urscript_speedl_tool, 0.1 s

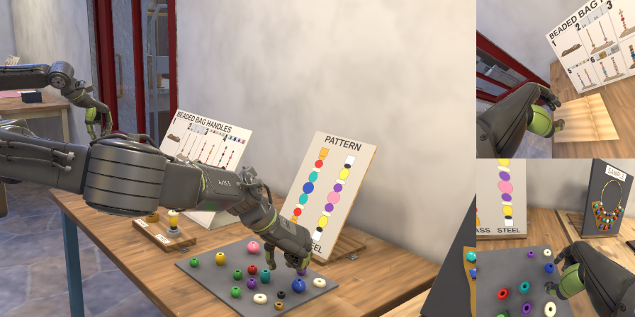R 109 471 856, -2 95 31, 100 2 2, 27, tips 15 17 125, 15 76 125, 7 44 74, -10 40 66, -21 39 60. L -438 339 1439, 1 100 1, -60 1 -80, 25, tips 15 -27 125, 23 -67 125, 6 -66 126, -10 -40 66, -21 -39 60. Base. Camera 547, 0 27 96, 100 -2 0

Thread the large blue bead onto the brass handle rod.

speedl(in_tool([-0.048, 0.080, 0.037, 0.00, 0.00, 0.00]), a=5) # right
rq_move(183) # right
set_thumb([0.000, 0.000, 0.000]) # right
set_index([0.000, 0.000, 0.000]) # right
set_middle([0.000, 0.000, 0.000]) # right
set_ring([0.000, 0.000, 0.000]) # right
set_little([0.000, 0.000, 0.000]) # right
speedl(in_tool([0.000, 0.000, 0.000, 0.00, 0.00, 0.00]), a=5) # left
rq_move(189) # left
set_thumb([0.000, 0.000, 0.000]) # left
set_index([0.000, 0.000, 0.000]) # left
set_middle([0.000, 0.000, 0.000]) # left
set_ring([0.000, 0.000, 0.000]) # left
set_little([0.000, 0.000, 0.000]) # left
set_base([0.000, 0.000, 0.00])
